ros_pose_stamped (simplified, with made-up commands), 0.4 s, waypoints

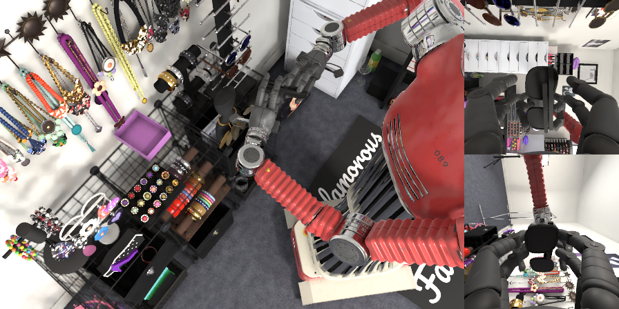R 307 -283 1142, 67 74 0, -1 0 100, 42, tips 18 -29 146, 18 29 146, -18 31 146, -18 -31 146. L 367 -302 1143, -42 -91 -1, 0 -1 100, 79, tips 18 48 147, 18 -47 147, -18 -48 147, -18 48 146. Camera 511 324 2089, 0 -42 -91, -99 13 -6
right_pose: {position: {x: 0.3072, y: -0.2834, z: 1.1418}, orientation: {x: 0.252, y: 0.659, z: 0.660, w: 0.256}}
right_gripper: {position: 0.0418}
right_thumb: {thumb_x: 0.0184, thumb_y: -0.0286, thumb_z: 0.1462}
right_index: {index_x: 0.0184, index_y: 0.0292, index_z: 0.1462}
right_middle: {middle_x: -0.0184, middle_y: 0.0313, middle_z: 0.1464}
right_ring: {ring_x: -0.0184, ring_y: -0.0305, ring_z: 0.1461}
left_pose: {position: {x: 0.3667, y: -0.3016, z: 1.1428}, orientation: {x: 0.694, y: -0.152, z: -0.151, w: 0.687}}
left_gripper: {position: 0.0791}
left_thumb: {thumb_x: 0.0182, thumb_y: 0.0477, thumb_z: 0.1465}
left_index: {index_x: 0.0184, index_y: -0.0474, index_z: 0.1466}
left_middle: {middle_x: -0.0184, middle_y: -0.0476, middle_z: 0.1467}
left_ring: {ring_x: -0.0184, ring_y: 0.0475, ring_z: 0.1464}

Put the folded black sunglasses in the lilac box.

right_pose: {position: {x: 0.3043, y: -0.3002, z: 1.1463}, orientation: {x: 0.256, y: 0.648, z: 0.658, w: 0.285}}
right_gripper: {position: 0.0269}
right_thumb: {thumb_x: 0.0184, thumb_y: -0.0184, thumb_z: 0.1429}
right_index: {index_x: 0.0184, index_y: 0.0120, index_z: 0.1419}
right_middle: {middle_x: -0.0184, middle_y: 0.0134, middle_z: 0.1417}
right_ring: {ring_x: -0.0184, ring_y: -0.0137, ring_z: 0.1422}
left_pose: {position: {x: 0.3750, y: -0.2837, z: 1.1424}, orientation: {x: 0.694, y: -0.152, z: -0.151, w: 0.687}}
left_gripper: {position: 0.0801}
left_thumb: {thumb_x: 0.0182, thumb_y: 0.0474, thumb_z: 0.1465}
left_index: {index_x: 0.0184, index_y: -0.0474, index_z: 0.1465}
left_middle: {middle_x: -0.0184, middle_y: -0.0483, middle_z: 0.1466}
left_ring: {ring_x: -0.0184, ring_y: 0.0482, ring_z: 0.1463}
